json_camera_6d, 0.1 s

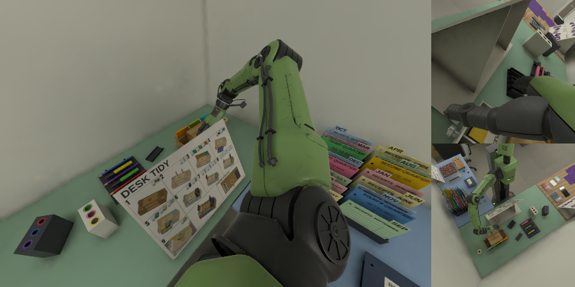R -8 -53 725, -8 59 80, -65 58 -49, 91, tips 83 36 107, 25 138 103, 4 145 108, -15 135 105. Base. Head -49 46. Camera 602, 0 -70 -72
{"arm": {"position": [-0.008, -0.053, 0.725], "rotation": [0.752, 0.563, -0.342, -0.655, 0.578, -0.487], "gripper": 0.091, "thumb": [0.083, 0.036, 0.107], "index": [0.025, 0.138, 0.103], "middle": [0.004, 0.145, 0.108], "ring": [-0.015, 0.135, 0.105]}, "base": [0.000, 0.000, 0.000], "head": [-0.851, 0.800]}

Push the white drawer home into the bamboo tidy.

{"arm": {"position": [-0.008, -0.053, 0.725], "rotation": [0.752, 0.563, -0.342, -0.654, 0.579, -0.487], "gripper": 0.030, "thumb": [0.058, 0.104, 0.074], "index": [0.027, 0.143, 0.097], "middle": [0.004, 0.151, 0.104], "ring": [-0.017, 0.144, 0.097]}, "base": [0.000, 0.000, 0.000], "head": [-0.851, 0.800]}
